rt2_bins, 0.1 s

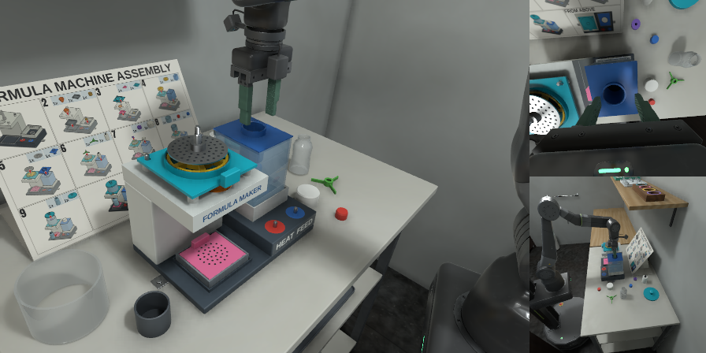R 571 -55 244, -1 0 -100, -25 -97 0, 61. Base. Camera 286 524 516, 34 -77 -54, -88 -46 9

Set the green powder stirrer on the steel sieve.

0 121 115 133 128 127 121 167 128 128 128
